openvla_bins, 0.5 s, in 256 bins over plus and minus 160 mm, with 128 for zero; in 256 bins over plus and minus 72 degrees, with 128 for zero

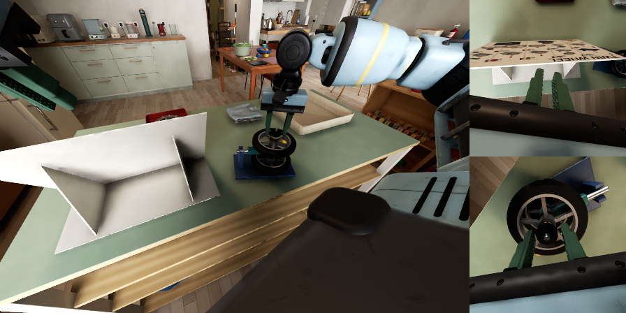R 127 -80 482, 0 73 68, -99 -12 12, 41. L -239 -76 206, -7 26 96, 99 -8 9, 15. Base. Camera 429, 0 -73 -68

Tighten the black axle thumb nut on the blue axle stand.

128 128 128 128 54 60 95 128 128 128 128 128 128 35 128 128 128
